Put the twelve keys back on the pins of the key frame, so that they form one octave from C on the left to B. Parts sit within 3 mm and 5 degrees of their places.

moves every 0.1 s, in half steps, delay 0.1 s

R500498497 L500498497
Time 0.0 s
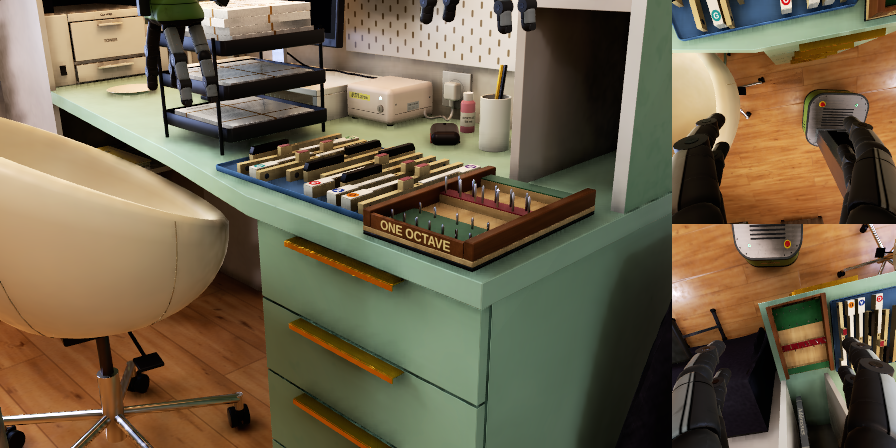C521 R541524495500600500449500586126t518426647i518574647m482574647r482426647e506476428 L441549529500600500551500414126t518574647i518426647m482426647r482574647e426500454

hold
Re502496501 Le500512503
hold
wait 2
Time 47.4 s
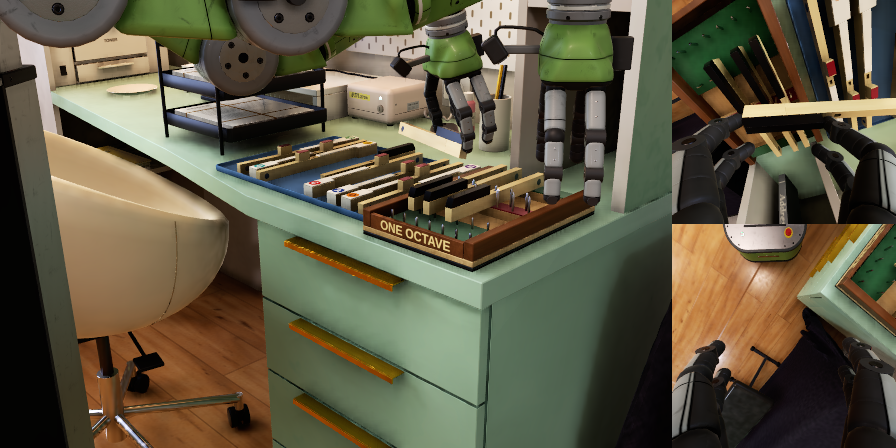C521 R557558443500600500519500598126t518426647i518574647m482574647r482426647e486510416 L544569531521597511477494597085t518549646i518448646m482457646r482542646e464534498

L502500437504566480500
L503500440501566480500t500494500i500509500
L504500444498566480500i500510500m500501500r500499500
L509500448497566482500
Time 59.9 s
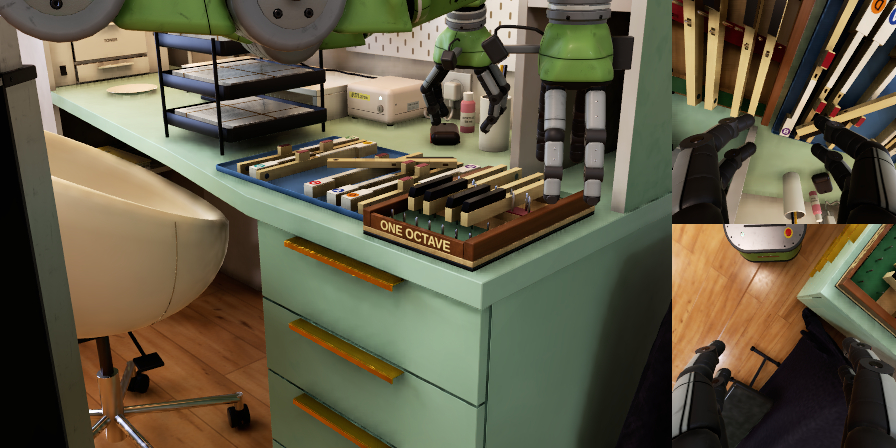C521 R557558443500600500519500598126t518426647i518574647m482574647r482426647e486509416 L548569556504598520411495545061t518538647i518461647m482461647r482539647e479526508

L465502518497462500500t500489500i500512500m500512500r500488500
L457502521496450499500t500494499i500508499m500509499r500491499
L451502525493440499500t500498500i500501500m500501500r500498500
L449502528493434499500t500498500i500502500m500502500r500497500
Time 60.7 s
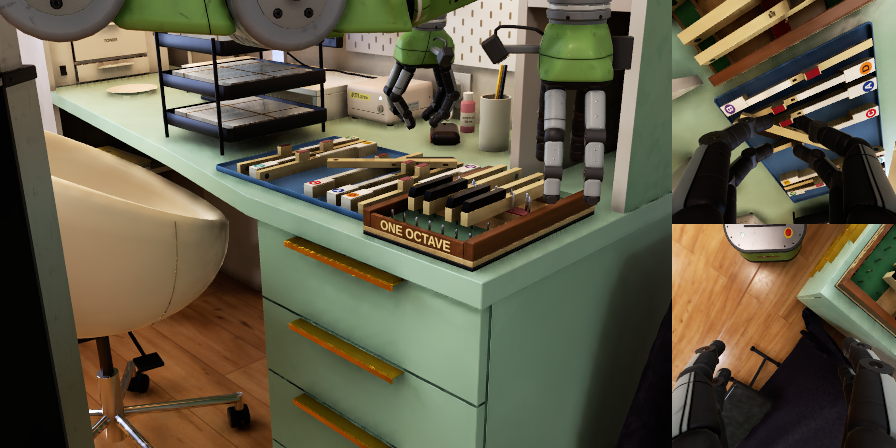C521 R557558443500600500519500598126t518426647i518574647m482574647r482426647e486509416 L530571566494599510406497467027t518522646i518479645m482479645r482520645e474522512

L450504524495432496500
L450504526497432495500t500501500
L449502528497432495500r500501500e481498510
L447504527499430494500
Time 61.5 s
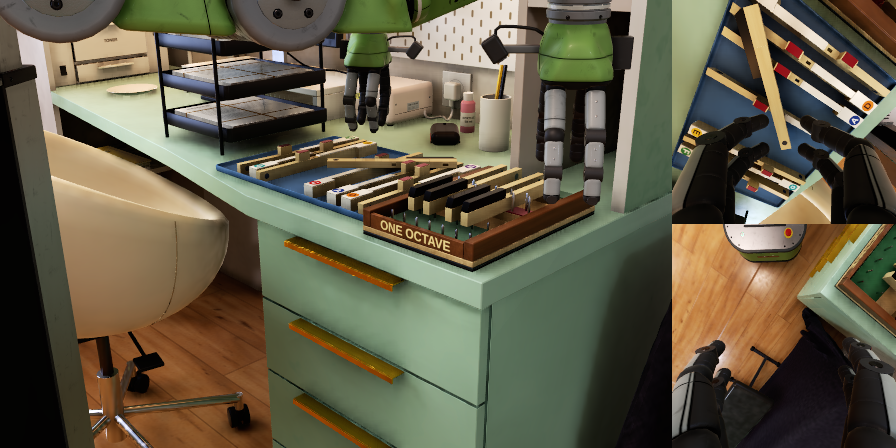C521 R557558443500600500519500598126t518426647i518574647m482574647r482426647e486509416 L509574577497600500475499403034t518525647i518475646m482475646r482525647e465519516

L476520511501470498500
L489518504501486498500
L494514501
hold
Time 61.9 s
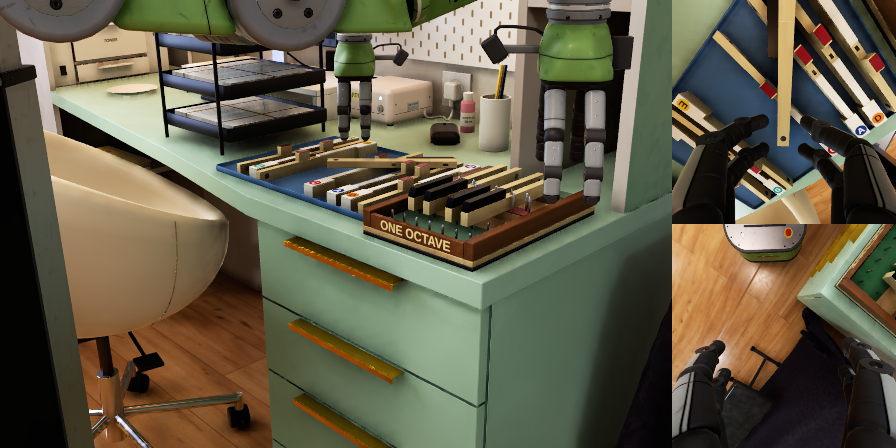C521 R557558443500600500519500598126t518426647i518574647m482574647r482426647e486509416 L505579579499600500494500400034t518525647i518475646m482475646r482525647e462521515

hold
hold
L500516497500500503500
L503534497
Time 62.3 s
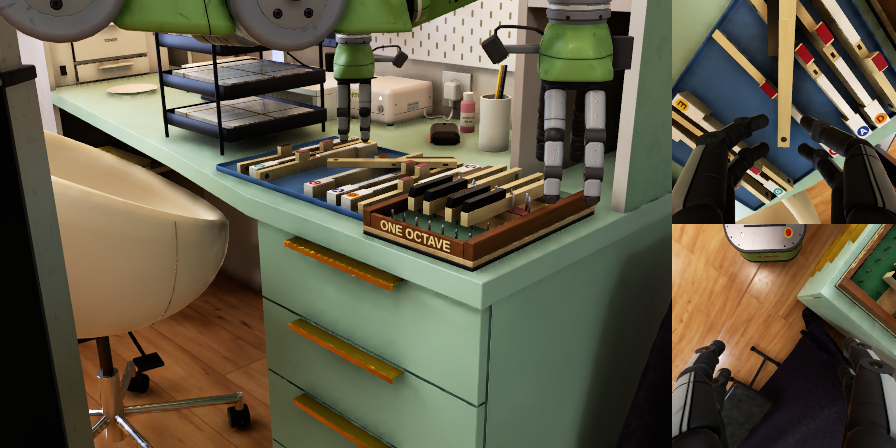C521 R557558443500600500519500598126t518426647i518574647m482574647r482426647e486509416 L505579579499600500494500400034t518525647i518475646m482475646r482525647e462521515

L501540498
L498536499
L496530499
L498522499
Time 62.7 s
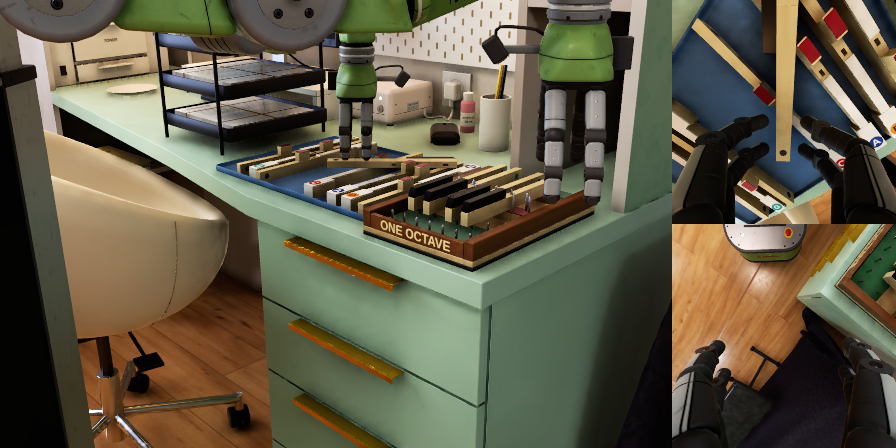C521 R557558443500600500519500598126t518426647i518574647m482574647r482426647e486509416 L505588579498600500494500400034t518525647i518475646m482475646r482525647e463524516

L498514499
L498510499
hold
hold
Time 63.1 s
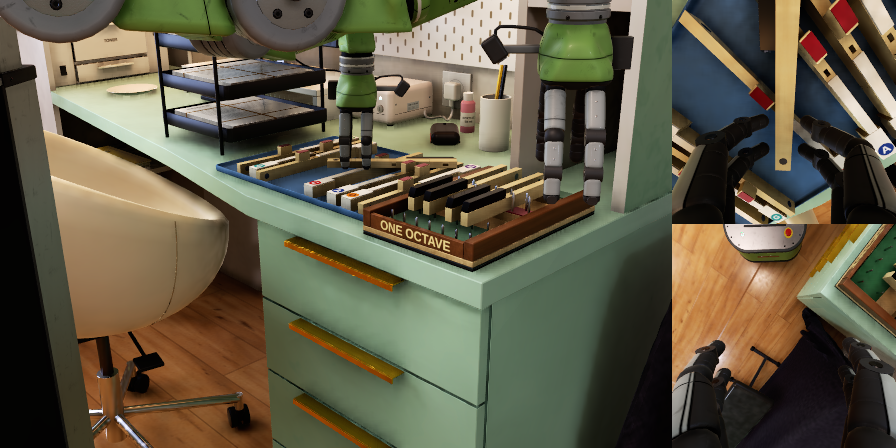C521 R557558443500600500519500598126t518426647i518574647m482574647r482426647e486509416 L505591579498600500494500400034t518525647i518475646m482475646r482525647e463525516

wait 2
Lt500495500i500505500m500505500r500494500
Lt500489500i500511500m500511500r500489500
Lt500491500i500509500m500509500r500492500
Lt500494498i500509497m500509497r500491497
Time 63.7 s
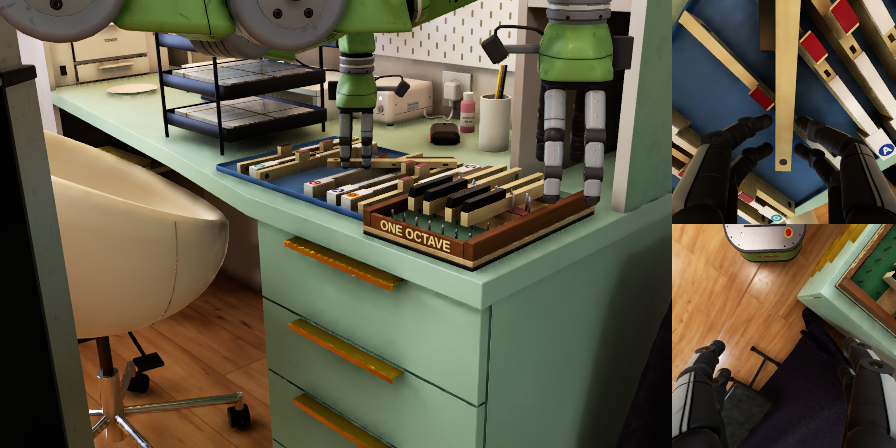C521 R557558443500600500519500598126t518426647i518574647m482574647r482426647e486509416 L505591579498600500494500400020t518518647i518481647m482481647r482518647e463525516

Lt500487495i500519492m500519492r500481492
Lt500479490i500529485m500529485r500470485
L497494497t500479490i500529485m500529485r500470484
L497486497
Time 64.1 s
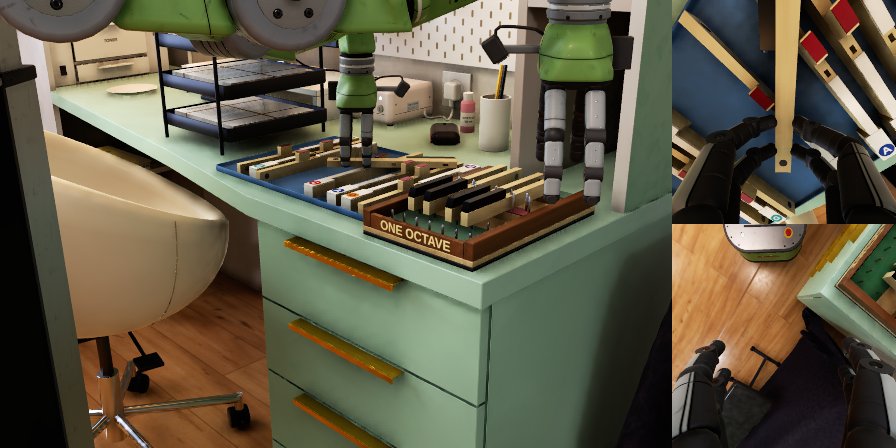C521 R557558443500600500519500598126t518426647i518574647m482574647r482426647e486509416 L505591579498600500494500400014t518515646i518485645m482485645r482515646e463525516

L498474499r500471485
L498458499500502500500
L492450509500512500500
L481454526500528500500
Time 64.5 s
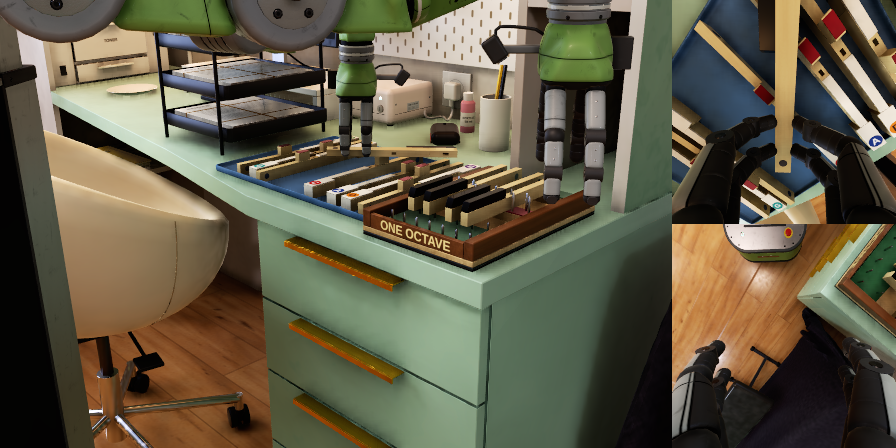C521 R557558443500600500519500598126t518426647i518574647m482574647r482426647e486509416 L505585579498600501492500400014t518515646i518485645m482485645r482515645e463524515

Re502498501 L476466542500546500500e504498529
L475478552498560499500
L480488556498566499500
L487492554500568500500
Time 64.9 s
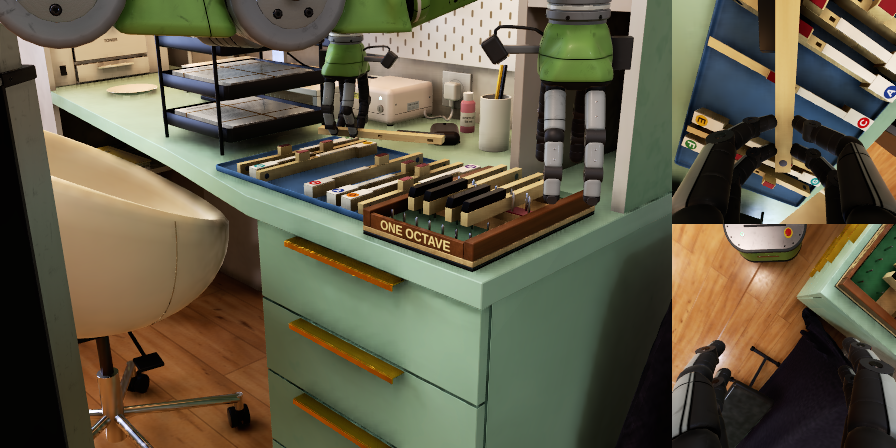C521 R557558443500600500519500598126t518426647i518574647m482574647r482426647e486509416 L501579589499600500458500409014t518515646i518485645m482485645r482515645e463522520

L494496549501568498500
L497496544501568498500
L503496541500568500500
L506498536500568500500
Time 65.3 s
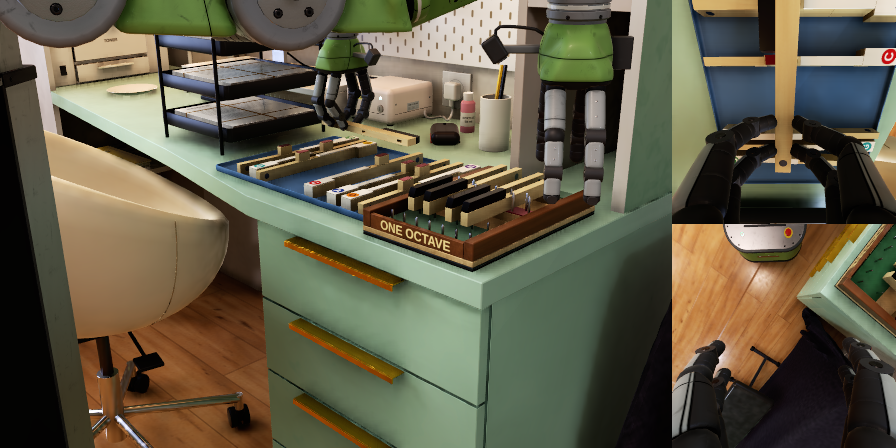C521 R557558443500600500519500598126t518426647i518574647m482574647r482426647e486509416 L500579599499600501420500441014t518515646i518485645m482485645r482515645e465522529

L510498532501570498500
L511500524501570498500
L515500517500568500500
L515502513500568500500
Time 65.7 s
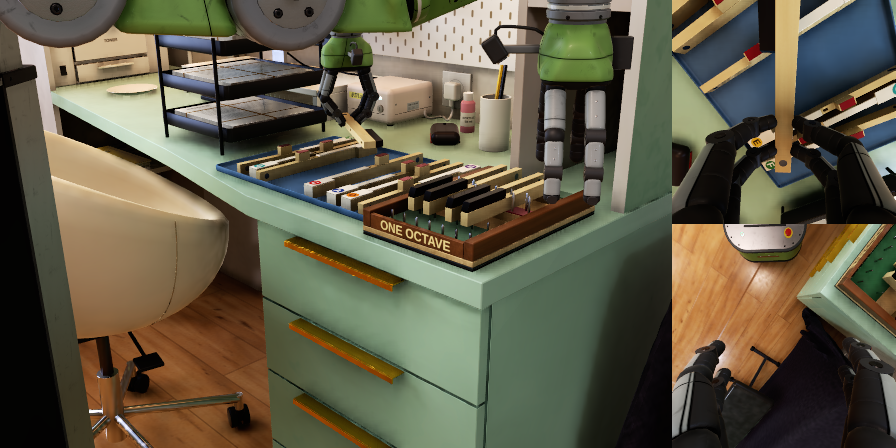C521 R557558443500600500519500598126t518426647i518574647m482574647r482426647e486509416 L503579606500600500401500487014t518515646i518485645m482485645r482515645e468521536

L516506505501568498500
L516512500501568498500
L516516493500568500500
L516520487500568500500
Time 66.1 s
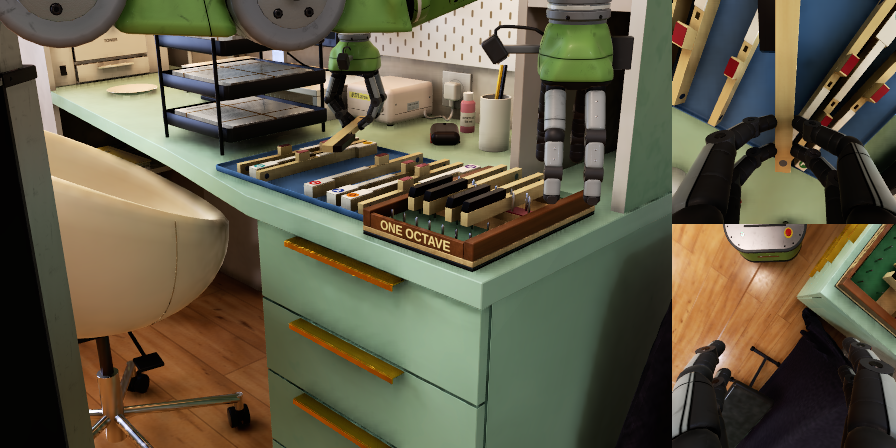C521 R557558443500600500519500598126t518426647i518574647m482574647r482426647e486509416 L507581607500600500407500536014t518515646i518485645m482485645r482515645e470521538

L515528481500568500500
L517532476501564498500
L516530474501556498500
L512526476500544500500
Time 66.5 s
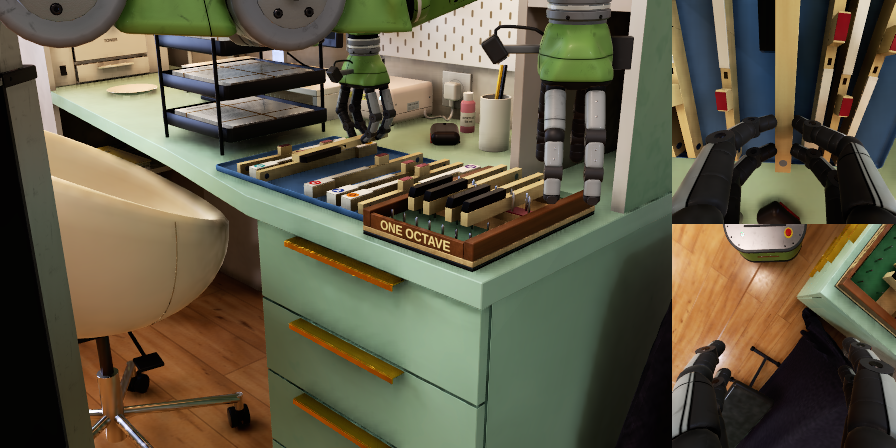C521 R557558443500600500519500598126t518426647i518574647m482574647r482426647e486509416 L511588603500600500434500575014t518515646i518485645m482485645r482515645e472524537

L508520484500530500500
L502518491500514500500
L497512497
hold
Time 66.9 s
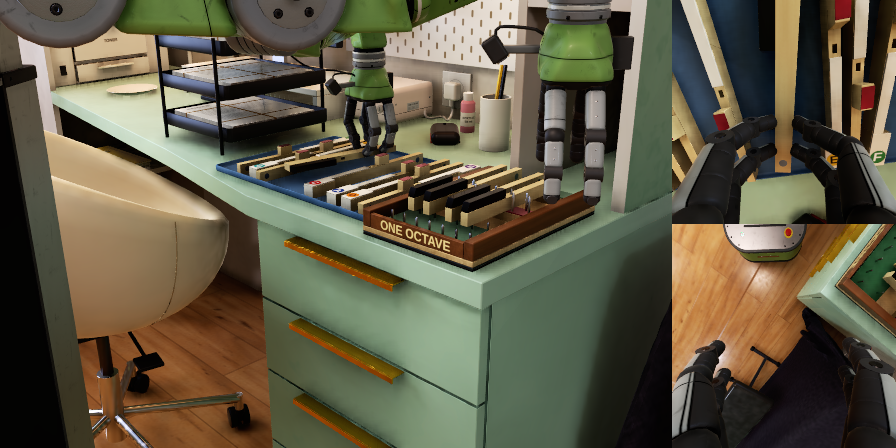C521 R557558443500600500519500598126t518426647i518574647m482574647r482426647e486509416 L512593601500600500449500586014t518515646i518485645m482485645r482515645e472527534

hold
hold
L498506499
L498514499500500503500
L498516499
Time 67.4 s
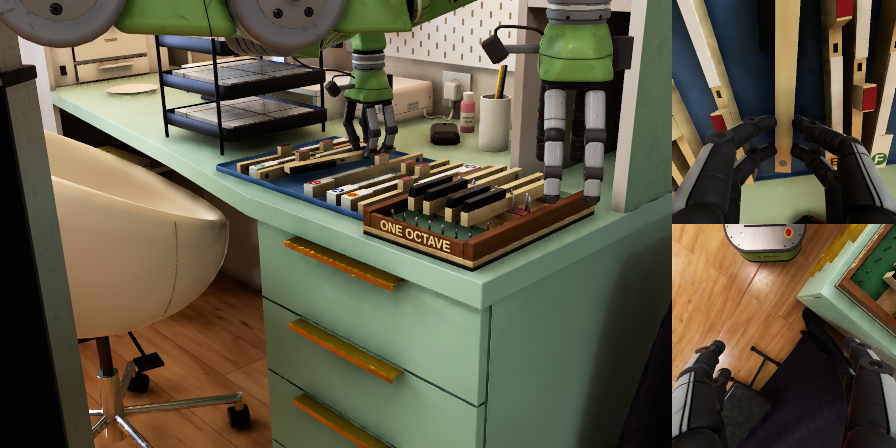C521 R557558443500600500519500598126t518426647i518574647m482574647r482426647e486509416 L512594601500600500449500586014t518515646i518485645m482485645r482515645e472528535

L498512499
L497508497
L497504497
hold
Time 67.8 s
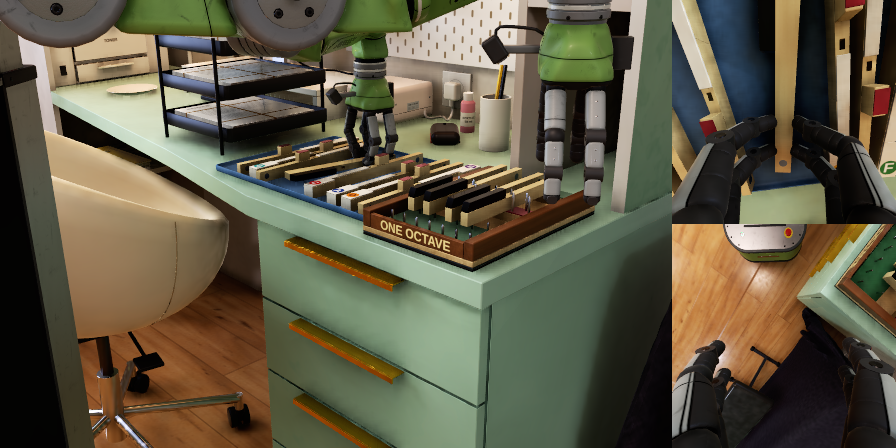C521 R557558443500600500519500598126t518426647i518574647m482574647r482426647e486509416 L512597601499600500449499586014t518515646i518485645m482485645r482515645e472528535

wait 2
L498500499t500484493i500522490m500522490r500478490
Lt500495498i500508497m500508497r500492497
Lt500501500i500499500m500499500r500501500
Lt500501500i500499500m500499500r500501500
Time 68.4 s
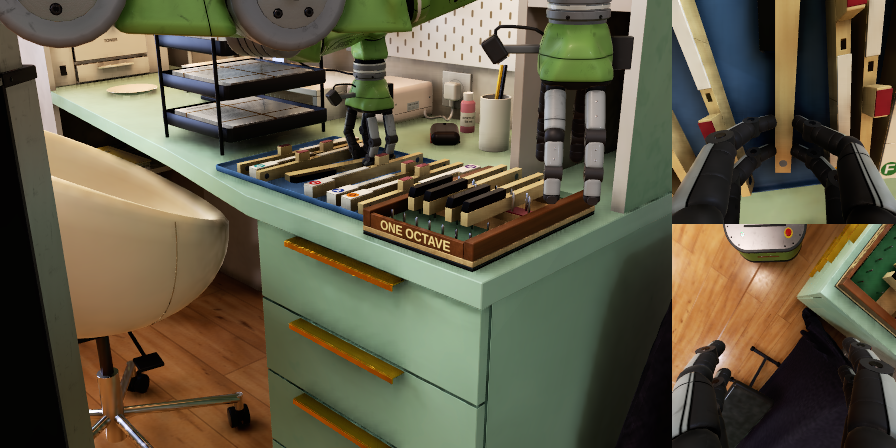C521 R557558443500600500519500598126t518426647i518574647m482574647r482426647e486509416 L512597601499600500449499586015t518516646i518484646m482484645r482516646e472528535

Lt500501500i500499500m500499500r500501500
Lt500502500i500498500m500498500r500502500
Lt500505500i500495500m500495500r500505500
Lt500505500i500495500m500494500r500507500
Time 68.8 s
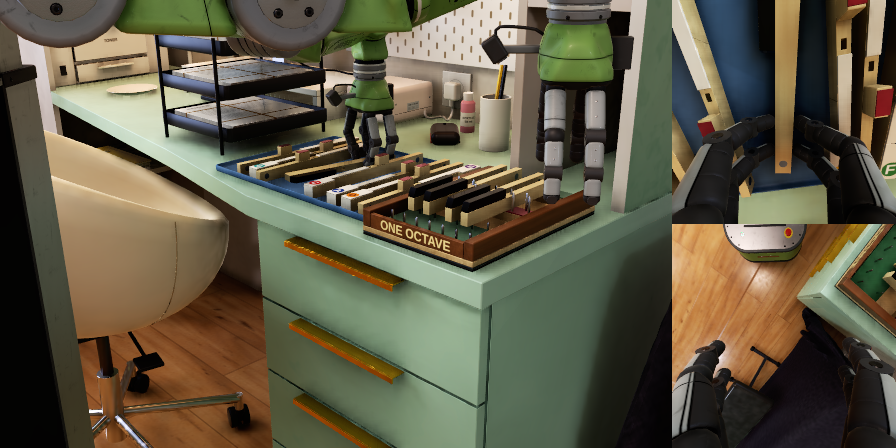C521 R557558443500600500519500598126t518426647i518574647m482574647r482426647e486509416 L512598601499600500449499586020t518518646i518482646m482482645r482518646e472528535

Lt500504500i500496501m500493501r500507501
Li500497501m500494501r500506501
Lm500495501
L498492499i500498501r500503501
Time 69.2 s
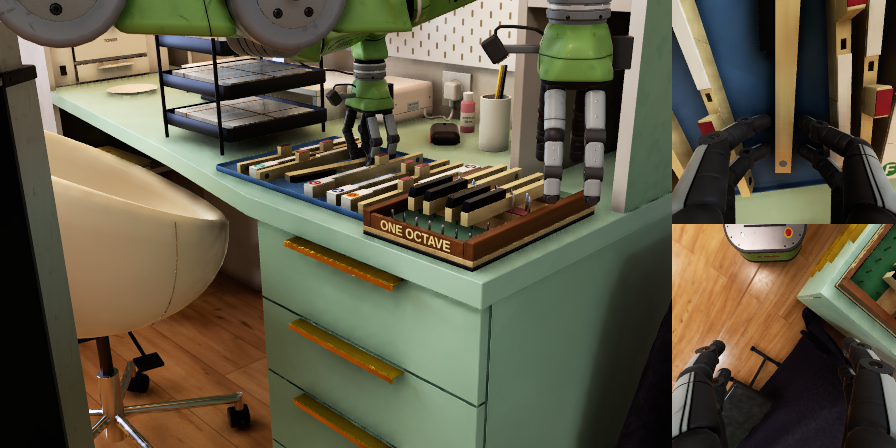C521 R557558443500600500519500598126t518426647i518574647m482574647r482426647e486509416 L512597601499600500449499586029t518523646i518478646m482476646r482524646e472528535

L498484499m500497502
L498472499i500499500m500501500r500499500
L498462499m500503500r500498500
L497456497r500497500
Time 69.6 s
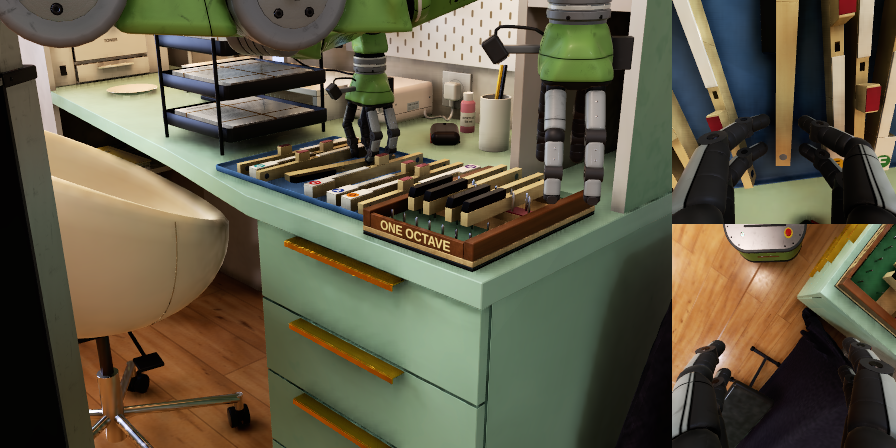C521 R557558443500600500519500598126t518426647i518574647m482574647r482426647e486509416 L512594601499600500449499586031t518523646i518476647m482474647r482526647e472527535

L497456497m500502500
L498464499
L498476499
L498488499
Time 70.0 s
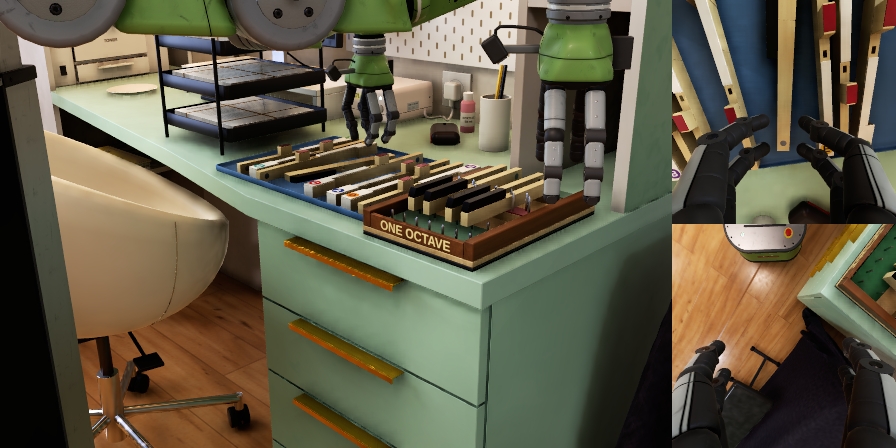C521 R557558443500600500519500598126t518426647i518574647m482574647r482426647e486509416 L512586601499600500449499586031t518523646i518476647m482476647r482523647e472525534

Li500501500
hold
hold
L497490497t500506501i500494500m500495500r500506500
L497482497t500512501i500488500m500489500r500512500
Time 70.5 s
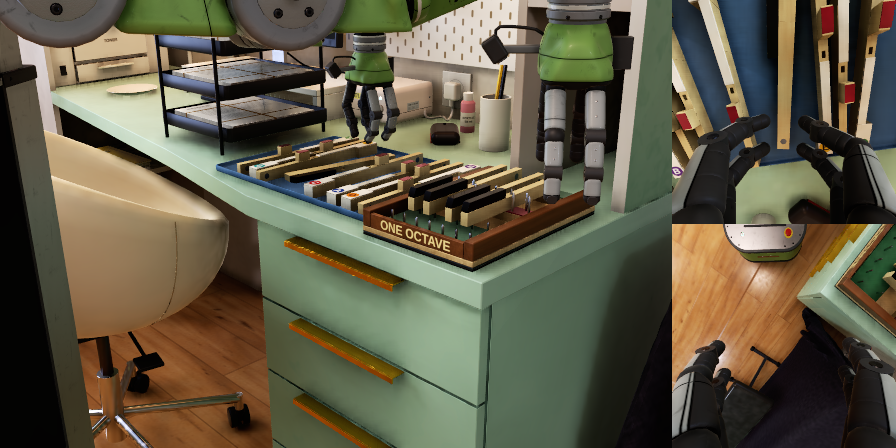C521 R557558443500600500519500598126t518426647i518574647m482574647r482426647e486509416 L512585601499600500449499586030t518523646i518477647m482476647r482523647e472525535

L498468499t500516500i500484500m500484500r500516500
L497456497500502500500t500517500i500482500m500482500r500518500
L485456490495514506500t500518500i500482500m500482500r500518500
L471464482491528514500t500518500i500481500m500482500r500519500
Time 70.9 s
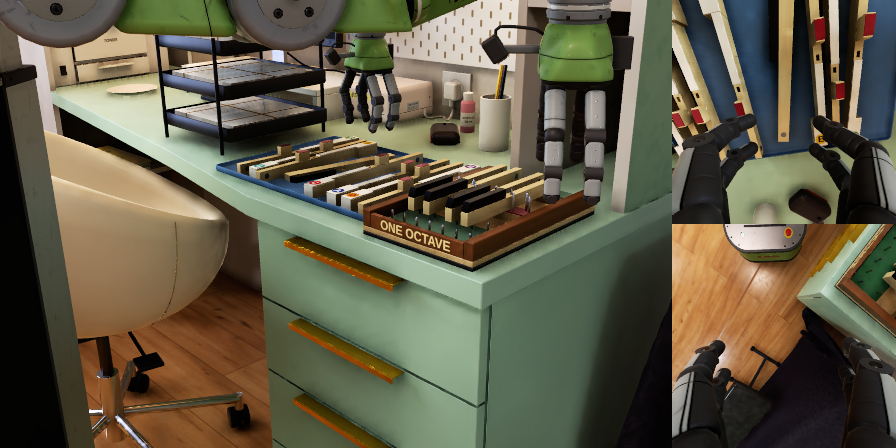C521 R557558443500600500519500598126t518426647i518574647m482574647r482426647e486509416 L512578600498600500450499587068t518542647i518458647m482458647r482542647e472523535

L466476475491542524500t500513499i500486499m500486499r500514499
L467488473490550531500
L469494475492556535500t500503500
L469498475495556535500
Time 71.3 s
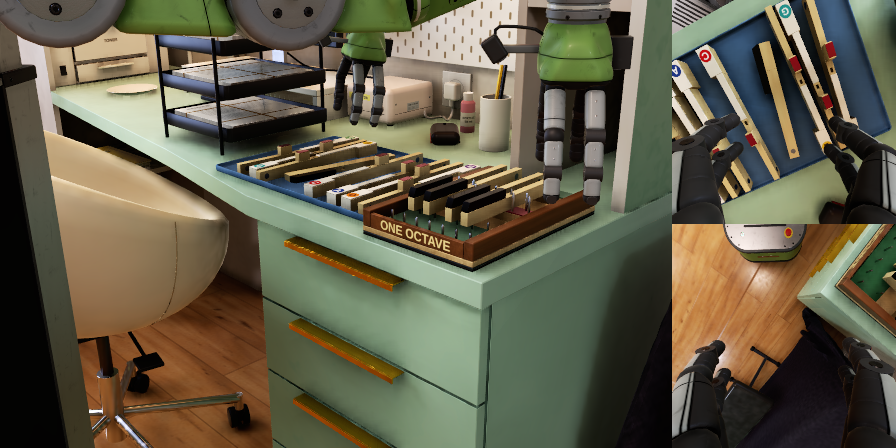C521 R557558443500600500519500598126t518426647i518574647m482574647r482426647e486509416 L505574596480598497480499598099t518558646i518442646m482443646r482558647e474521534

L470500473498556534500i500499500m500499500
L469498475502556535500
L469500475506556533500
L470500473509556533500
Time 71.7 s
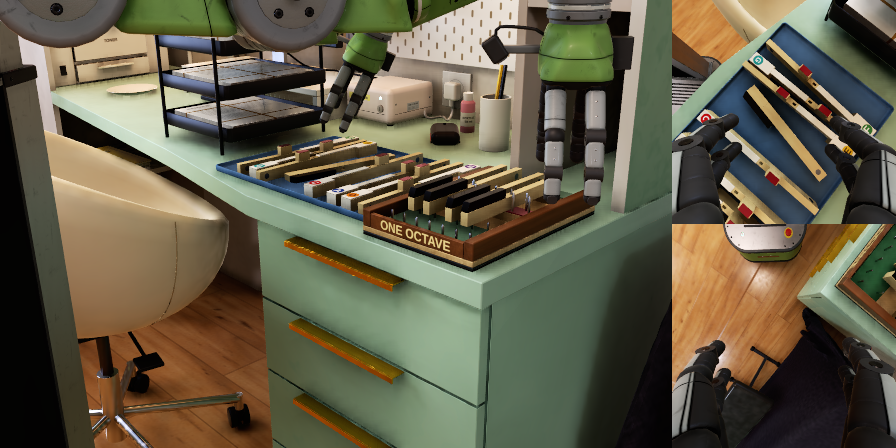C521 R557558443500600500519500598126t518426647i518574647m482574647r482426647e486509416 L498574591457590510522499598102t518559647i518441646m482442646r482558646e475525527

L469502472513554531500
L469504472516554531500
L467508473520556529500
L466512472523556526500
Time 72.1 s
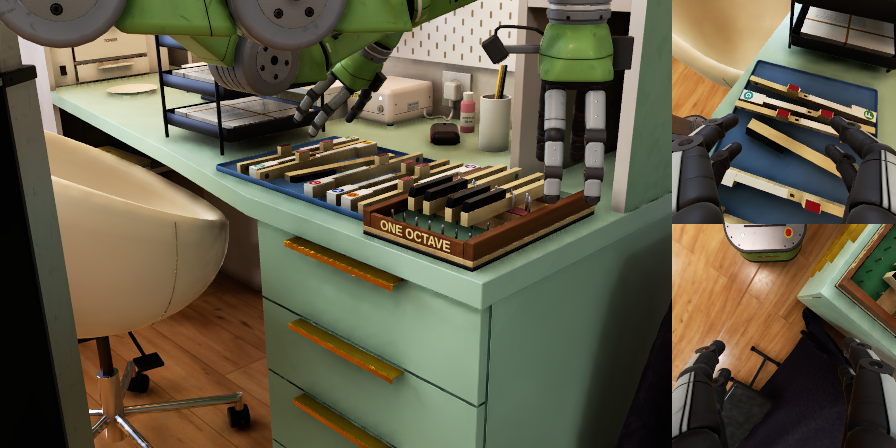C521 R557558443500600500519500598126t518426647i518574647m482574647r482426647e486509416 L492574586448576538558499581102t518559647i518441646m482441646r482558646e469537513

L465516474522554523500
L469520478523548519500
L477522484521540515500
L485522490517530511500
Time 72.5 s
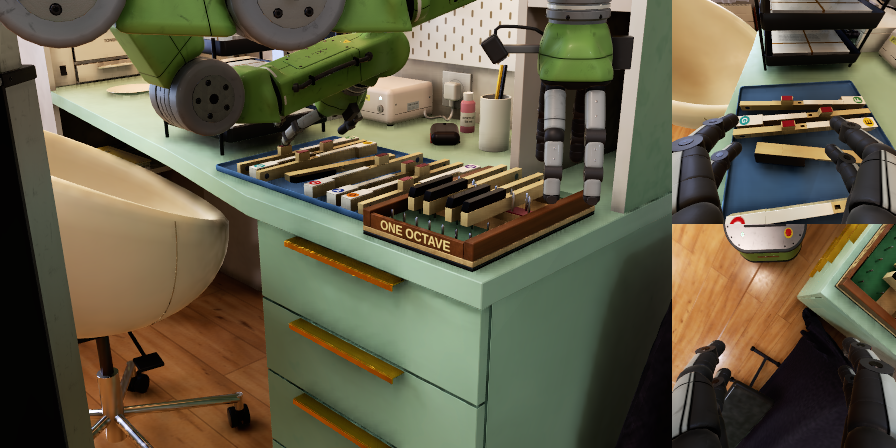C521 R557558443500600500519500598126t518426647i518574647m482574647r482426647e486509416 L486578582457560567584499554102t518559647i518441646m482441646r482558646e453546496

L494520495511518506500
L497518497
L498510499
hold
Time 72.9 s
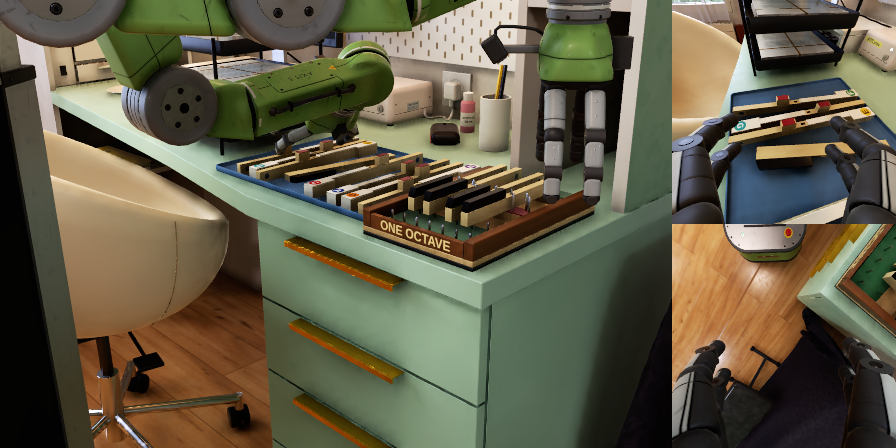C521 R557558443500600500519500598126t518426647i518574647m482574647r482426647e486509416 L485582582463554575590500544102t518559647i518441646m482441646r482558646e445547490

hold
hold
L498518499498498499500
L500538500
L500544500
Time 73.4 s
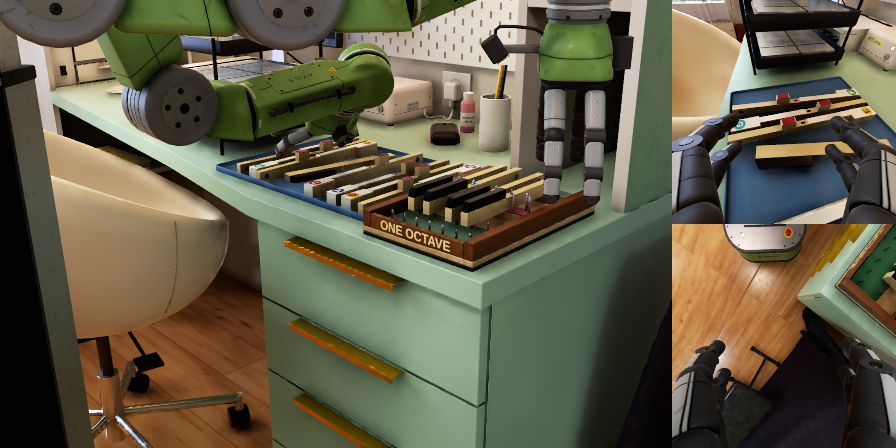C521 R557558443500600500519500598126t518426647i518574647m482574647r482426647e486509416 L485583582462554575589500545102t518559647i518441646m482441646r482558646e445547490

L498538499
L498530499
L498522499
L497514497
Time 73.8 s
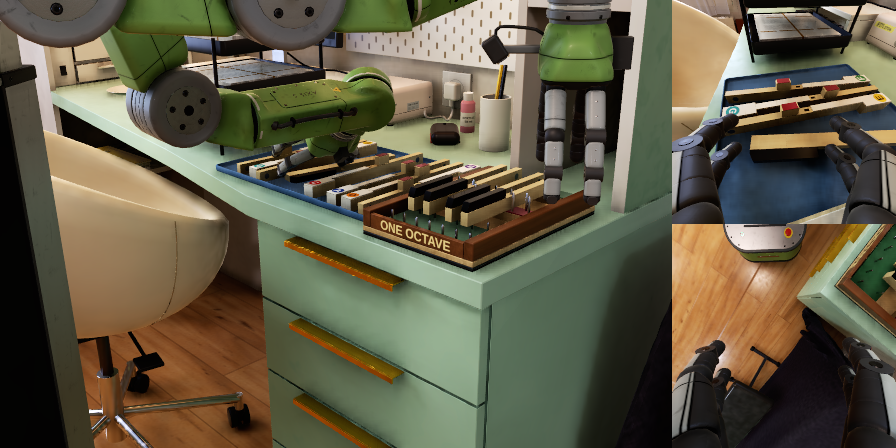C521 R557558443500600500519500598126t518426647i518574647m482574647r482426647e486509416 L485592582462555575589500545102t518559647i518441646m482441646r482558646e446548491

L497510497
hold
hold
hold
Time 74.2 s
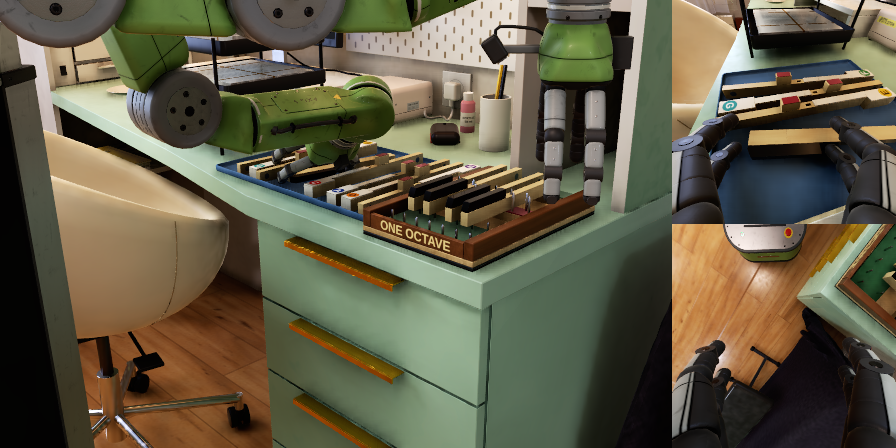C521 R557558443500600500519500598126t518426647i518574647m482574647r482426647e486509416 L485594582462555575589500545102t518559647i518441646m482441646r482558646e446548491

Lt500494500i500507500m500507500r500494500
Lt500488500i500512500m500512500r500489500
Lt500496500i500506501m500506501r500494501
Lt500494500i500510501m500511501r500489501
Lt500491500i500515500m500517500r500483500
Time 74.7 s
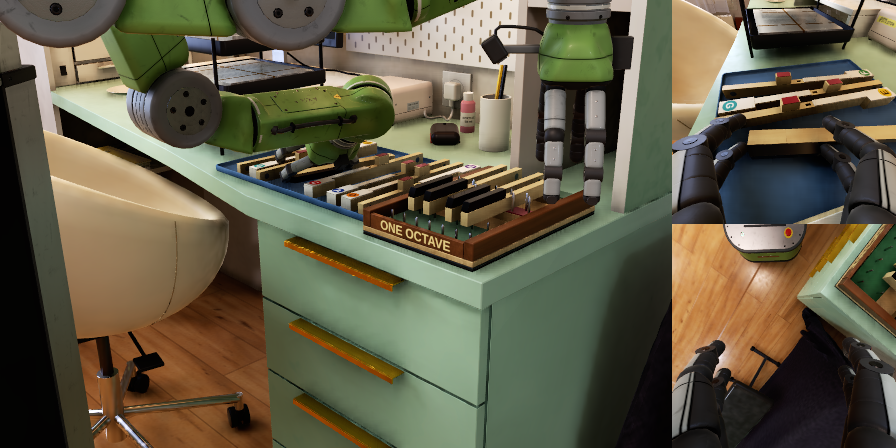C521 R557558443500600500519500598126t518426647i518574647m482574647r482426647e486509416 L485594582462555575589500545085t518551647i518450647m482449647r482551647e446548491

Lt500489500i500516500m500517500r500483500
Lt500491500i500513499m500519499r500481499
Li500507499
L497496500t500507500i500488500m500503500r500497500
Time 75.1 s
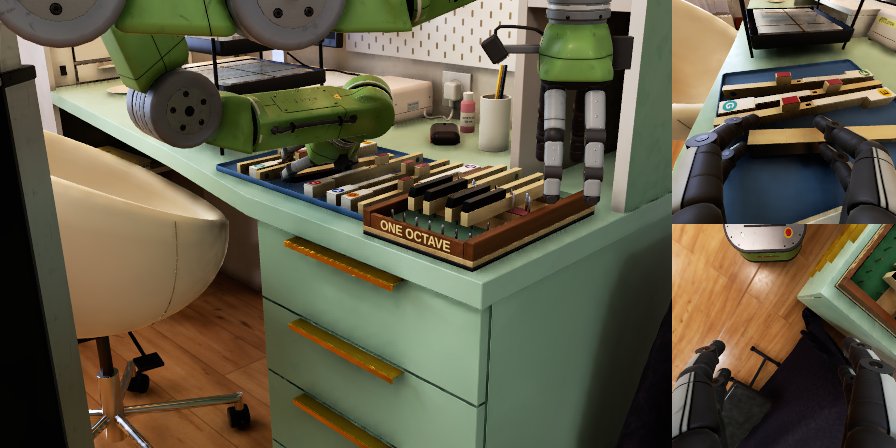C521 R557558443500600500519500598126t518426647i518574647m482574647r482426647e486509416 L485594582462555575589500545057t518539647i518467646m482450647r482550647e446548491

L497490500m500504500
L497484500497498497500r500496500
L497478500489498494500m500505500r500495500
L499478502479496488500m500506500r500494500
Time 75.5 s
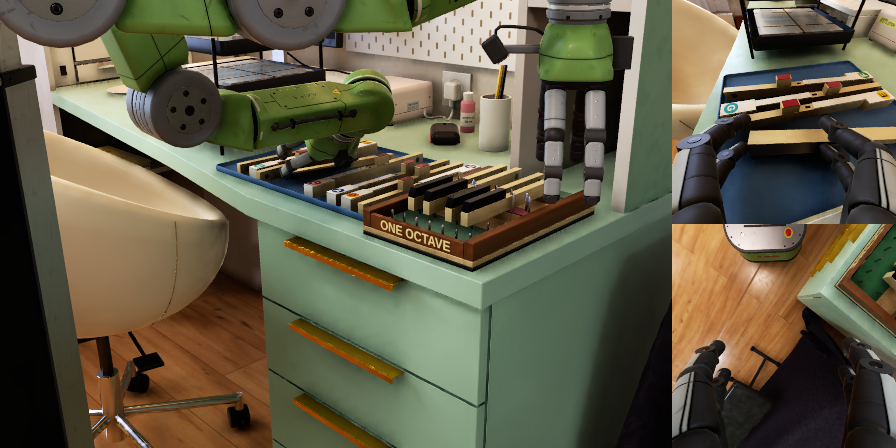C521 R557558443500600500519500598126t518426647i518574647m482574647r482426647e486509416 L485592582462557573589500546076t518547647i518454647m482450647r482551647e446548491

L497480503465492479500i500499500m500507500r500493500
L499482504456490472500
L499484504450490467500m500508500r500492499
L500488503449490464500r500491499
